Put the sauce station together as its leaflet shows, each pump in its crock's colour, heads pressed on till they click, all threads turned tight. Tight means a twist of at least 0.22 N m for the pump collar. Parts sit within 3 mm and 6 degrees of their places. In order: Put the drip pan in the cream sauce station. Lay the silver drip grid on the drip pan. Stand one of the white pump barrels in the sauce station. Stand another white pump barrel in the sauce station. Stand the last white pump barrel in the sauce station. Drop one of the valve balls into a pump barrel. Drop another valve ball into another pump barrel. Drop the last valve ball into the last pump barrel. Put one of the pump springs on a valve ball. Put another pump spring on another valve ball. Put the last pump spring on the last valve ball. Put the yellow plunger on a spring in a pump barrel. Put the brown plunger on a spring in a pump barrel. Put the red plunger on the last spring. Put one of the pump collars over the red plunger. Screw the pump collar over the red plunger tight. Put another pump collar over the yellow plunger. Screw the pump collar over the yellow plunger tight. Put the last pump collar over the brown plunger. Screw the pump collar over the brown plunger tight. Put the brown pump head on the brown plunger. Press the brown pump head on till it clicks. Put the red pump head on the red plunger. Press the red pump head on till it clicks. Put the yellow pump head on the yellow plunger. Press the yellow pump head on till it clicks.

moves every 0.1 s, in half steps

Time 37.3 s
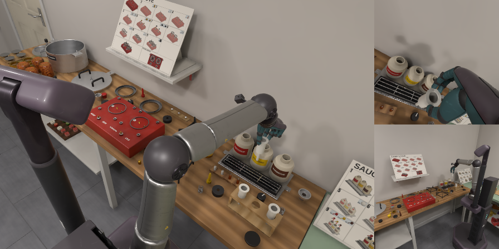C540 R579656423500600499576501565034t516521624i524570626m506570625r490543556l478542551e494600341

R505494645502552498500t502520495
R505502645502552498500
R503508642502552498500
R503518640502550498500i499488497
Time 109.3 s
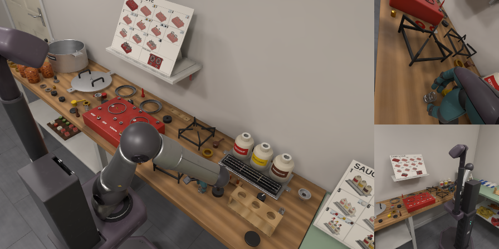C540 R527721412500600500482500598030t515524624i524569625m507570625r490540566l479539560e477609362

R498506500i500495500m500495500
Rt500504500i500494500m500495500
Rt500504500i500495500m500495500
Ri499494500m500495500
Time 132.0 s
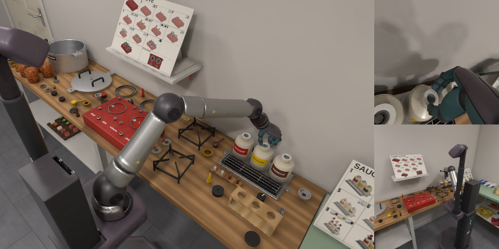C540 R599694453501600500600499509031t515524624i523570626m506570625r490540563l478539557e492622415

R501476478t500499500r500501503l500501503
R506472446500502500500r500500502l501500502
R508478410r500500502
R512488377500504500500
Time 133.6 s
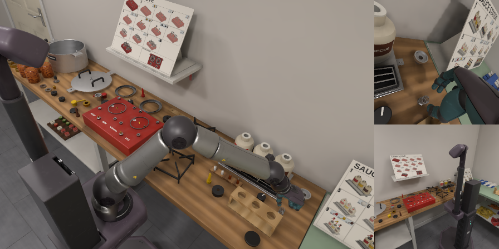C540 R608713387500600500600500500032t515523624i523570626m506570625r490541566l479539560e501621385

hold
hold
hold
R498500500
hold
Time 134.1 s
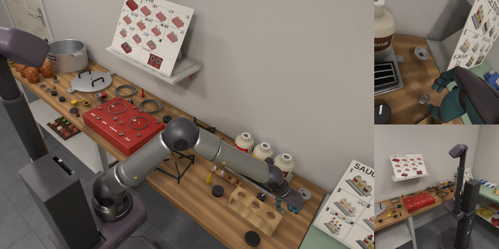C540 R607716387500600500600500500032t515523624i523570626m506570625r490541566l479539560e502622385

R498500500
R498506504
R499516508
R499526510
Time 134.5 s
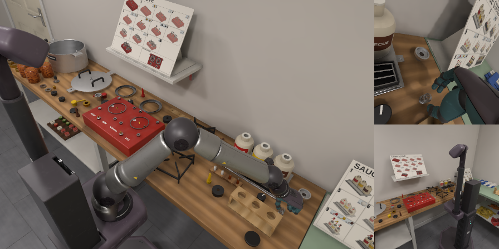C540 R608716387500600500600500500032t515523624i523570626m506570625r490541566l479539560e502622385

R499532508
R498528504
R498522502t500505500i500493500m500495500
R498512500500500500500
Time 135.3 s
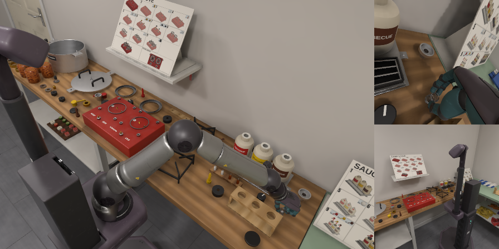C540 R608723388500600500600500500018t515529624i523561626m506563626r490541566l479539560e505625386

Rt500499500i500499500m500494500
Rt500504499i500497499m500498499
Rt501509497i499496498m500498498r500500498l500500499
Rt501512497i499495498r500500497l500500497
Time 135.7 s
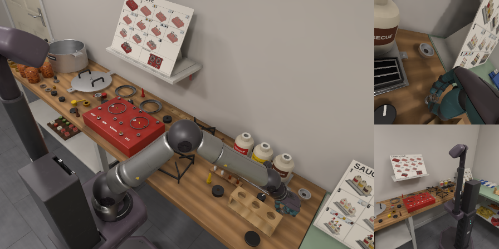C540 R608723388500600500600500500015t515529625i524558626m507560626r490541566l479539559e505625386

Rm500497498l501500497
R498492500t501509498r500500497
R498470500500498500500i499494498m499496498r500500497l501501497
R498440504500494500500
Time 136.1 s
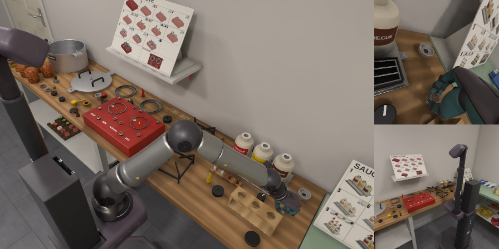C540 R608722388500600500600500500014t515530624i524558626m507560625r490540562l479539556e504624386

R501404514500488500500r500500497
R504378530500484500500m500496499r500500497l500500498
R511370553500480500500t501510498l500500498
R515374575500480500500r500501497l500500498
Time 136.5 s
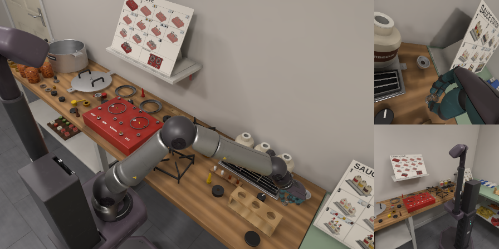C540 R609706392500600500600500508014t515530624i524558626m506560625r490540559l479540553e500620385

R520388596500478500500l500501498
R523406614500478500500t501510497
R526424626500478500500
R527442634500478500500r499501499l500501499
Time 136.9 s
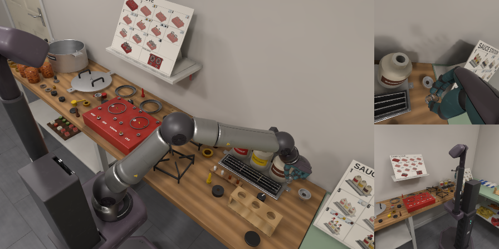C540 R612690408500600500598500519014t515531624i524558626m506560625r491541557l479541551e500620389

R529462640500478500500
R529478638500480500500i499494498m500495498r499502499
R524498618500482500500
R518510591500486498500t501511497i499493498
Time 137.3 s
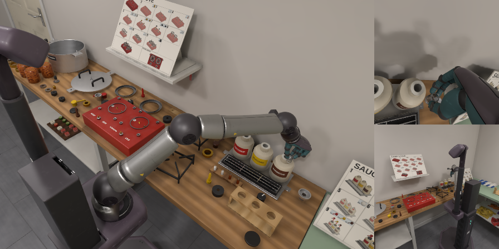C540 R617685430499600499595501530014t515531624i524558626m506560625r490543556l478542551e506628397

R510512555
hold
R499502508502498500500
R498500502
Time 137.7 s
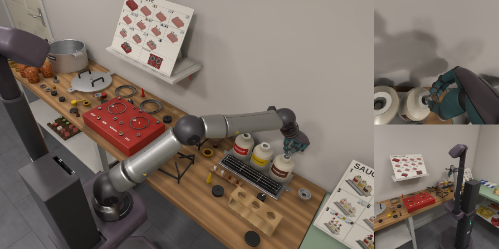C540 R619687437500600499594500534014t515531624i524558626m506560625r490543556l478542551e509632400

hold
hold
hold
R498502498
R496506498502500498500
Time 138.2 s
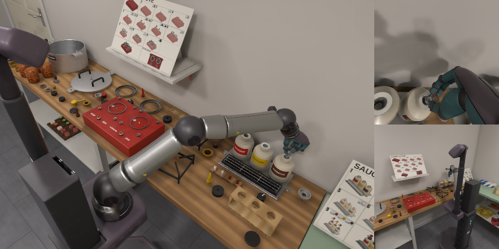C540 R619687437499600500594501534014t515531624i524558626m506560625r490543556l478542551e509632400

R496510498
R498510500
R498510500
R498508500
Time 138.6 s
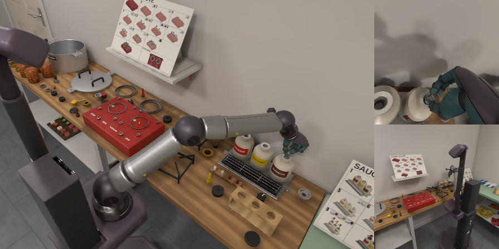C540 R619689437500600501594500534014t515531624i524558626m506560625r490543556l478542551e509632399

R498508500
R496506498
R498508498t502511497
R496512498
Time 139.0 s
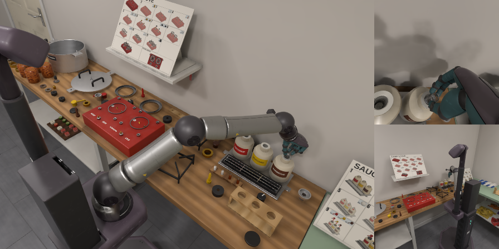C540 R619690437500600501594500534014t515531624i524558626m506560625r490543556l478542551e509632399

R498514500
R496514500
R498514500
R498512500
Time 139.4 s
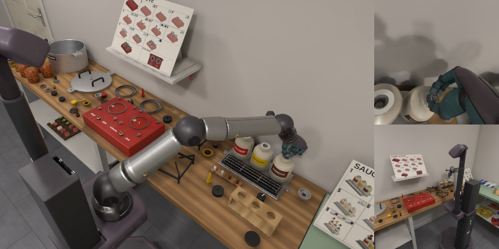C540 R619693437500600501594500534014t515531624i524558626m506560625r490543556l478542551e509632399

R498508498
hold
hold
hold
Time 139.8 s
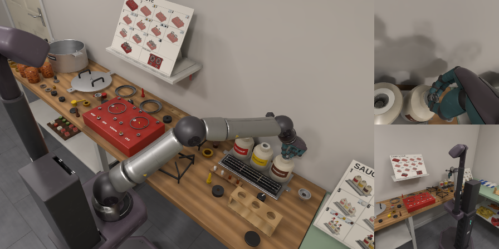C540 R619694437500600501594500534014t515531624i524558626m506560625r490543556l478542551e509632399

Rt502508498i498495498m500496498
Rt501503499i499498499m500499499
Rt500499500i500501500m500501500
Rt499497500i501503500m500504500
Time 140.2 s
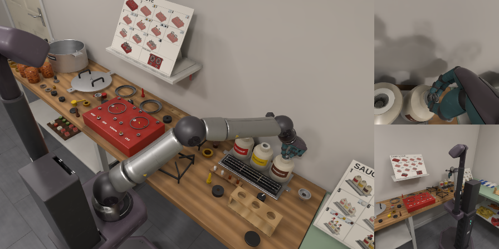C540 R619694437500600501594500534015t515530624i524559626m506560625r490543556l478542551e509632399

Rt500495500i500505500m500505500
Rt500493500i500512500m500508500r500498504l500499503
Rt500497500i499509500m500506500r500499504
Ri500505500r500498507l501498506
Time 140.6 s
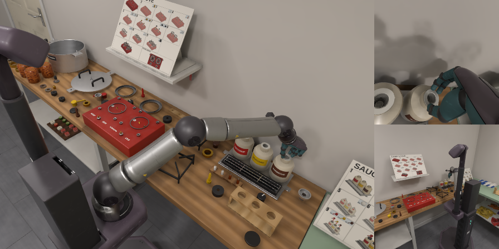C540 R619694437500600501594500534028t515524624i524567626m506567625r490542558l478541552e509632399

Rm500501500r500500502l500499502
Rt500497501i500505501m500496498
Rt500486502i497517502m499484487r500500499l501499500
Rt500473501i496529501m499474467r500500502l501500501
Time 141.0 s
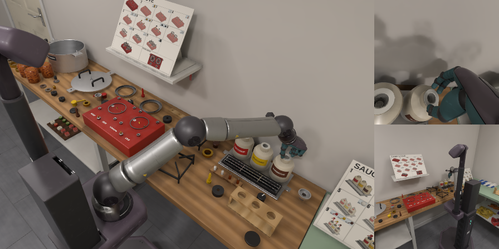C540 R619694437500600501594500534035t515520625i524575627m506564622r490541561l478539555e509632399

Rt500469498i492530497m499481461l501500502
Rt500476497m501491468r500500502l500500504
Rm501499480r500500502
Ri498503499r500500502l500500502
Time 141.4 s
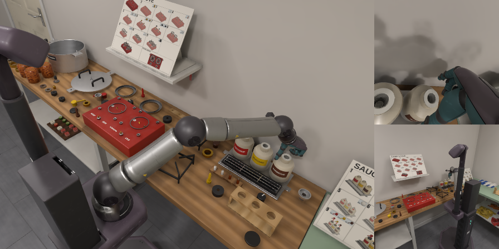C540 R619694437500600501594500534070t515489623i516605624m506544580r490541563l478539559e509632399

Rm500500495r500500502
R496496500t500505501i499495501r500499502
R490480499500498500500t500516501i499488501m500500499
R476462496500494500500i500488501
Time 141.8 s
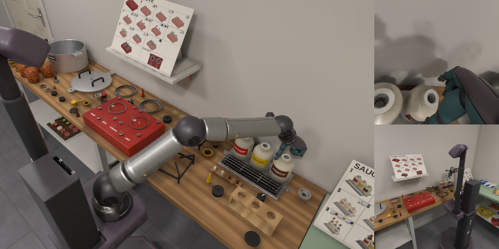C540 R618694437500600501594500534063t515494624i515599626m506544575r490540566l478539559e509632399

R442452492500488500500t500513500i500491499
R405452486500484500500t500512500i500491500
R371462482500478500500t500514500i500488500
R353474478500476500500t500514500i500487500
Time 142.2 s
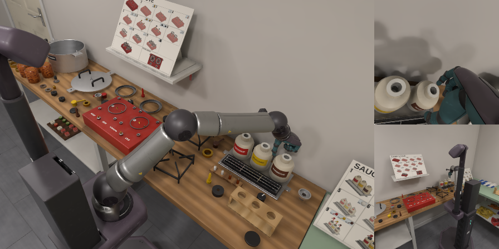C540 R607687435500600501591499541039t515511624i515585626m506544574r490540566l478539559e499621395

R347488476498476500500t500511500i500489500
R345498478498476500500t500509500i500488500
R345506478498476502500t500508500i500489500
R343514478500474502500t500501499i500495499
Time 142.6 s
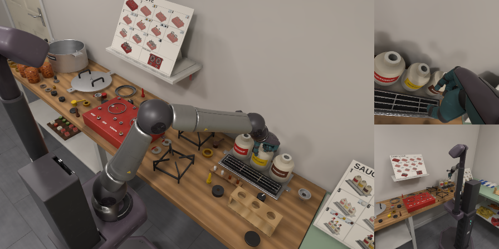C540 R583686432501600500585499553019t515524624i515571626m506544574r490540566l478539559e481608387

R345522476500474502500t500501500i500496500
R347530476500474502500t500501500i500497500
R351542476500476502500t501506499i501492499m500500498r500500498l501500499
R357554479500476502500t500501500i500498500m500499500r501500500l501500500
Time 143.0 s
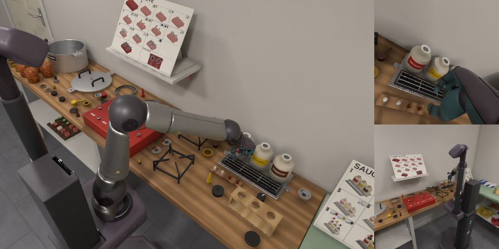C540 R560690428500600500577500564014t515526624i515566625m506544574r490540566l478539559e465601381

R369572479500476500500t500501500i500501500m500500501r500500501
R387586481500476500500m500500501r500500501l500500501
R417590485498480500500
R449582491498484502500
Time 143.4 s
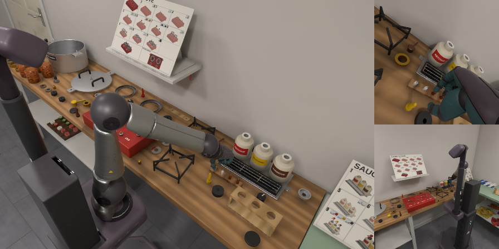C540 R541702425501600500568499573014t515527624i515566625m506543574r490540566l479539559e456600380

R474556494
R490530497500494502500
R496510498
hold
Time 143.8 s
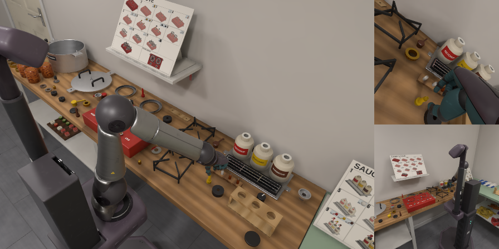C540 R538709424500600500565500576014t515527624i515566625m506544574r490540566l479539560e459600378

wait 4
R500500500
R502500500
hold
hold
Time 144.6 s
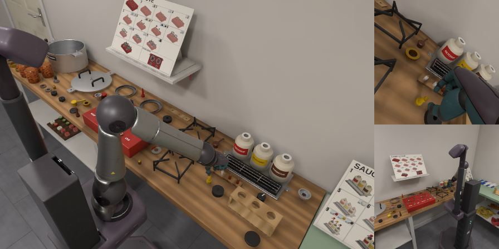C540 R538709425500600500564501576014t515527624i515566625m506544574r490540566l479539560e460600378

R500500498
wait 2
R494512500
R492526501e519506485
R490542503e533510480
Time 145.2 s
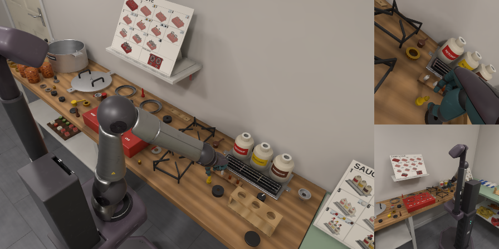C540 R538711425500600500565500576014t515527624i515566625m506544574r490540566l479539560e461601378

R492548501e542512477
R496542502e539512481
R498532500500498498500t500505500i500496500e531510486
hold
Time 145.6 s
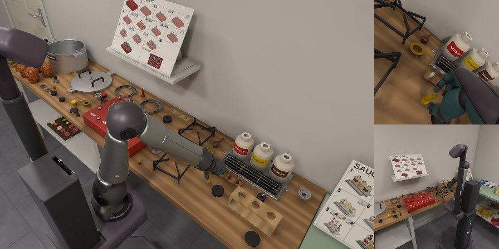C540 R537717425499600500565501576014t515527624i515566625m506544574r490540566l479539560e467602375

Ri500495500
Rt500504500i500495500
Rt500503500i500495500
R498500500t500503500i501495500
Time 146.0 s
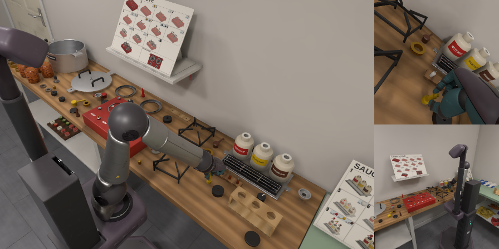C540 R537719425500600500564500577004t515533624i516560626m506543574r490540566l479539560e468603374

Rt500504500i501495500
Rt499500500i500499500
Rt500508498i501491497m500500499r500500499l500500499
Rt502516494i503484493m500500497r500500497l501500497
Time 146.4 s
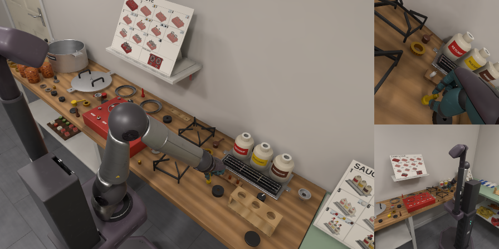C540 R537719425500600500564500577003t515533625i516558626m506543574r490540566l479539560e468603374

R500500498t503521492i504480491
R500496498t503521492i504480491m500500497r500500497
R500474498t503521492i501479491m500500497r500500497l501500497
R504448500500498500500t506517494i498482492m500500497
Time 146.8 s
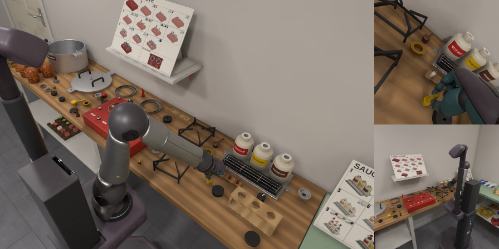C540 R537719425500600500564500577000t512536623i518556625m506544571r490540563l479539557e467603374

R514414507500494500500t507511497i502489496m500500497r500500497
R527392512500492500500t507510497i501491496m500500497r500500497l500500498
R549384521500490500500i501490497m500500497l500500498
R568388529500488500500m500500497r500501497
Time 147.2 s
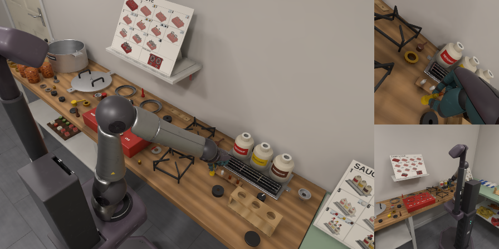C540 R540704427501600500561500579000t517535624i516557625m506544567r491540559l479539553e459600378

R586400536500488500500t501510497m500500497l500501498
R599414543500488500500
R609430545500488500500
R617442550500488500500t499510497m500501499r499501499l500501499
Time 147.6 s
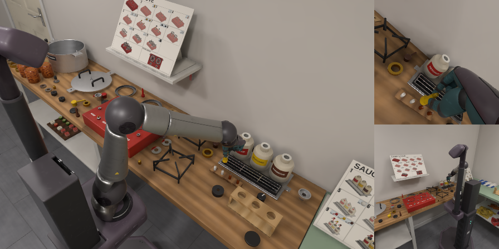C540 R555689433500600500555500583000t518535624i516557626m506544564r491541557l479540551e467602379

R621454552500488500500
R625462554500488500500t500513496i502487495r499501499l500501500
R627472554502488500500t500515495i502485494r500502499l500501500
R627480554502488500500t501517494i503482493
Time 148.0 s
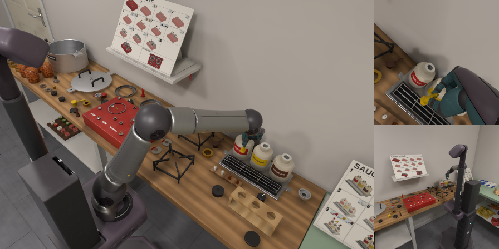C540 R574682442500600500550501587000t517535624i516556626m506545563r490542556l478541551e485610382

R625488554502488498500t501520492i503481491
R619496552500488498500t502522491i504478490
R599506543500490498500t502523491i504477489
R576512533
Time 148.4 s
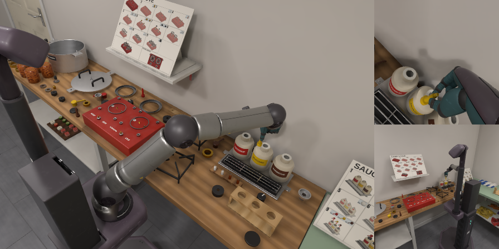C540 R593682450499600500544501590000t517536624i516556625m506545563r490543556l478542551e504624389

R547512519500496498500
hold
Rt501516494i503484493m500500499
Rt500509497i502490496
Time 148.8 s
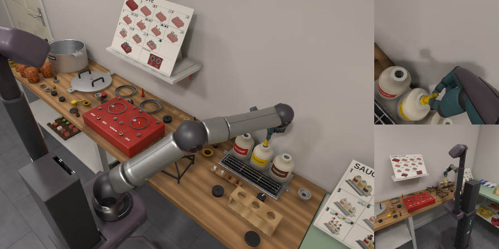C540 R600684453500600500542500591000t517536624i516556625m506545563r490543556l478542551e510631392

hold
hold
hold
hold
R496496500
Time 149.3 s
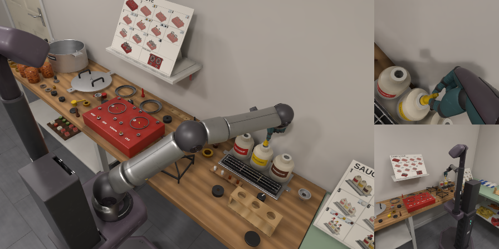C540 R600684453500600500542500591000t516535624i516557625m506545562r490543556l478542551e510631392

hold
hold
R498498500502500498500
R500502500504500496500
R502506500506500494500
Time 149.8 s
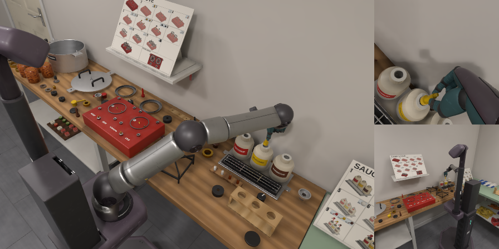C540 R600683453501600501542499591000t516535624i516557625m506545562r490543556l478542551e509630392

R500508500
R500508500
R498508500
R498508498
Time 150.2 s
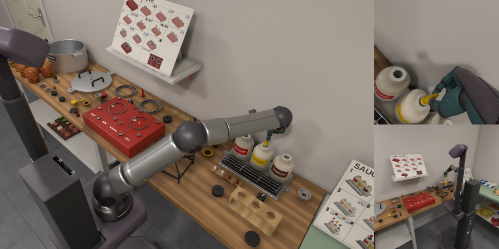C540 R600685453502600503542497591000t516535624i516557625m506545562r490543556l478542551e509630391

R498508498
R498506498
hold
hold
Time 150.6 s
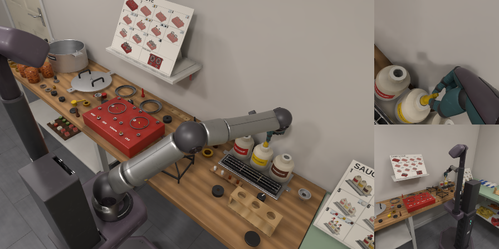C540 R600686453502600503542496591000t516535624i516557625m506545562r490543556l478542551e509630391

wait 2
R496504498t500513496i502486495
R496510498t500514495i502485494
R496514498502500500500
R498518498t501517494i503482493
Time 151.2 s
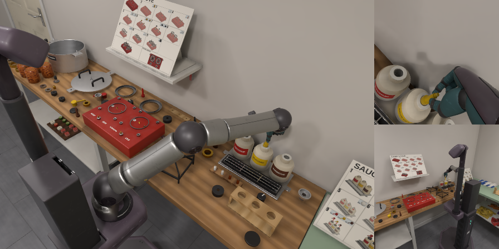C540 R600687453503600503542496591000t516536624i516556625m506545562r490543556l478542551e509630390

R498524498t501520493i504479491
R498528498t502523491i505476489
R498530500t503526489i505473487
R498520500t504524488i505476486
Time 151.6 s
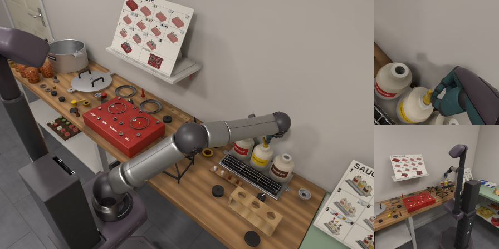C540 R600690453502600503542496591000t514541622i517550623m506545562r490543556l478542551e510631390

R496512500t505526487i506475485
R496510500t501499502i499506502m500499512r500497510l501497509
R496508500t502499502
Rt502501502
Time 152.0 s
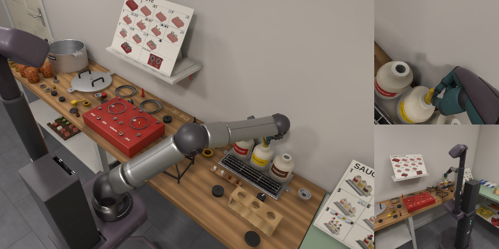C540 R600692453503600504542496591000t513542623i517554625m507543571r490540563l479539557e510631390

Rt502502500i500497499l500500502
Rt504514494i503483493m500500498r500500499l500501498
Rt505526487i505472486m500500497r500500497l501500497
Rt506530484i506470483m500500497l501500497
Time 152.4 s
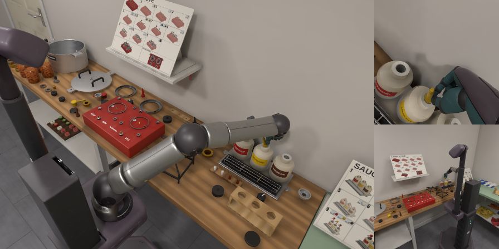C540 R600692453503600504542496591000t513544623i517552624m506544572r490540564l479539558e510631390

Rt506528485i505472484m500500497r500500497l501501497
R498498498t506527486m500500497r500500497l501500498
Rm500500497l500500498
R498498498m500500497r500500497l500500498
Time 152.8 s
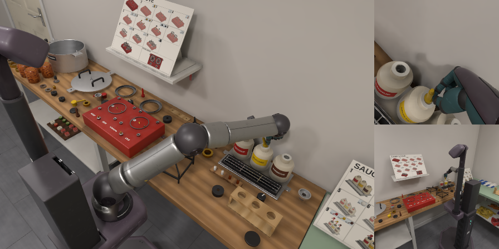C540 R600692453502600504542496591000t511545622i517551624m507544569r490540561l479540555e510631390

Rm500500497l500500498
Rm500500497r500501497l500501498
Rt508524488i505475486
Rt506512494i502486493m500500502r500500501l500500501
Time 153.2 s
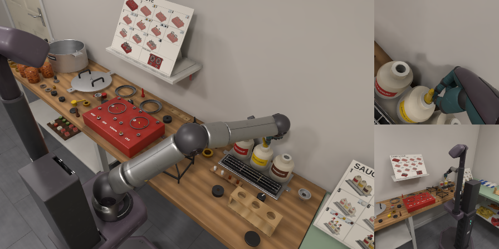C540 R600692453502600504542496591000t511545622i517551624m507544565r490541558l479540552e510631390

Rt505493500i500504499m500500505r500500504l501498503
Rt504483502i498514501r499502506l500499506
Rt503484502i498514501m500500502r500500507
Rt501487502m500500502
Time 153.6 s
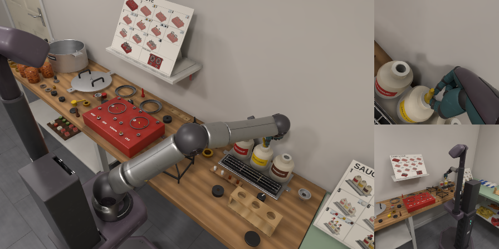C540 R600692453502600504542496591001t514535623i516559624m507544570r490541562l479539557e510631390

Rt500495501m500500502l500500502
hold
Rm500500502
R498494500t500499500i500501501m499500502
R498480500498500500500
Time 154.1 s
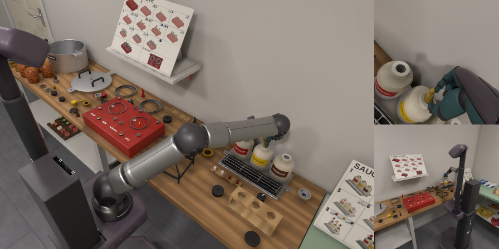C540 R600692453502600504542496591013t515527625i515566625m507544573r490540566l478539559e510631390

R498464500i500501500m500500502
R498452500496500502500
R498448500m500500501
R498446500496500504500
